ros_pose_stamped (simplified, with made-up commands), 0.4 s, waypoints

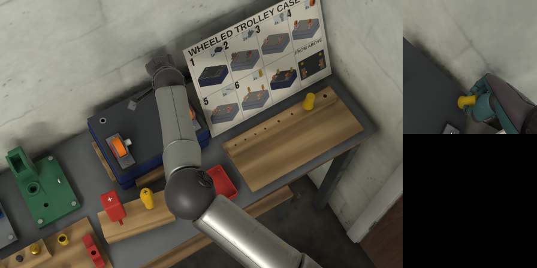R 738 241 910, 10 -23 -97, 94 35 2, 9, tips 13 29 123, 15 62 125, 7 45 63, -10 43 56, -22 42 51. Base. Camera -82 262 2330, 42 -6 -91, -17 -99 -1
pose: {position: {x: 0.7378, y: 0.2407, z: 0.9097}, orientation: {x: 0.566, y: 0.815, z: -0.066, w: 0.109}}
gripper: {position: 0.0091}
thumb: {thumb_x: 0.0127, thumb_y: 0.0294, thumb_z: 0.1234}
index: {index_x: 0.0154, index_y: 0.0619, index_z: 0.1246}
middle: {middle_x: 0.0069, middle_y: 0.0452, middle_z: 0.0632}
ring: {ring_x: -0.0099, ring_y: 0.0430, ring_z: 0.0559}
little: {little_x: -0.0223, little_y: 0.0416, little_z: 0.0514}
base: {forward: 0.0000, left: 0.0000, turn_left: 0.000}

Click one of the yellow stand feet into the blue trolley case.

pose: {position: {x: 0.7382, y: 0.2390, z: 0.9125}, orientation: {x: 0.565, y: 0.816, z: -0.068, w: 0.099}}
gripper: {position: 0.0000}
thumb: {thumb_x: 0.0194, thumb_y: 0.0624, thumb_z: 0.1103}
index: {index_x: 0.0218, index_y: 0.0310, index_z: 0.1102}
middle: {middle_x: 0.0069, middle_y: 0.0453, middle_z: 0.0633}
ring: {ring_x: -0.0100, ring_y: 0.0432, ring_z: 0.0555}
little: {little_x: -0.0212, little_y: 0.0407, little_z: 0.0514}
